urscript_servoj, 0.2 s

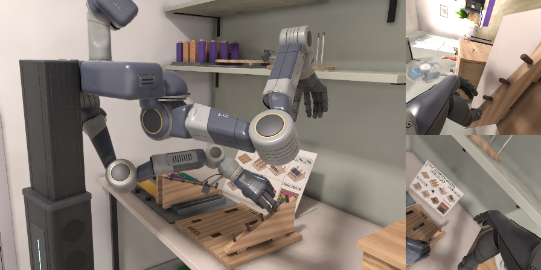R joints 82 91 -45 93 86 -98 10, 429 -427 453, 0 0 -100, 100 0 0, 96, tips 15 -12 123, 21 106 124, 4 106 125, -13 107 122, -28 104 102. L joints -84 48 54 65 1 -51 -95, 404 -340 146, 58 -29 -76, 31 94 -13, 29, tips 15 -25 124, 24 -69 125, 6 -69 125, -10 -40 67, -21 -39 59. Torso joints 620. Base. Camera -504 -848 604, 74 64 -21, 66 -75 2
servoj([1.4258, 1.5941, -0.7930, 1.6219, 1.5096, -1.7121, 0.1722]) # right
rq_move(0) # right
set_thumb([0.015, -0.012, 0.123]) # right
set_index([0.021, 0.106, 0.124]) # right
set_middle([0.004, 0.106, 0.125]) # right
set_ring([-0.013, 0.107, 0.122]) # right
set_little([-0.028, 0.104, 0.102]) # right
servoj([-1.4707, 0.8345, 0.9408, 1.1372, 0.0241, -0.8835, -1.6610]) # left
rq_move(179) # left
set_thumb([0.015, -0.025, 0.124]) # left
set_index([0.024, -0.069, 0.125]) # left
set_middle([0.006, -0.069, 0.125]) # left
set_ring([-0.010, -0.040, 0.067]) # left
set_little([-0.021, -0.039, 0.059]) # left
set_torso([0.620])
set_base([0.000, 0.000, 0.0000])

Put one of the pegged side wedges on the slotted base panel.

servoj([1.4272, 1.5899, -0.7954, 1.6256, 1.5073, -1.7098, 0.1723]) # right
servoj([-1.4304, 0.8271, 0.8522, 1.1430, 0.0457, -0.8907, -1.5993]) # left
rq_move(177) # left
set_middle([0.006, -0.069, 0.126]) # left
set_ring([-0.010, -0.040, 0.066]) # left
set_torso([0.621])
